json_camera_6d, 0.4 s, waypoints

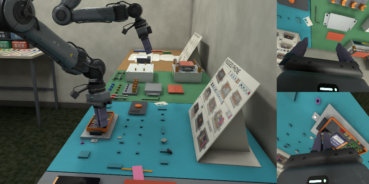R -135 118 958, 13 98 18, -69 -4 72, 9. L 55 -220 1324, 34 90 27, 7 -31 95, 94. Base. Camera 458, 1 -95 -31
{"right": {"position": [-0.135, 0.118, 0.958], "rotation": [-0.713, 0.218, -0.667, -0.689, -0.037, 0.724], "gripper": 0.009}, "left": {"position": [0.055, -0.220, 1.324], "rotation": [-0.939, 0.300, 0.170, 0.073, -0.309, 0.948], "gripper": 0.094}, "base": [0.000, 0.000, 0.000]}

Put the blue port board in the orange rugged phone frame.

{"right": {"position": [-0.137, 0.108, 0.955], "rotation": [-0.712, 0.224, -0.665, -0.689, -0.042, 0.724], "gripper": 0.000}, "left": {"position": [0.055, -0.220, 1.324], "rotation": [-0.939, 0.300, 0.170, 0.073, -0.309, 0.948], "gripper": 0.094}, "base": [0.000, 0.000, 0.000]}
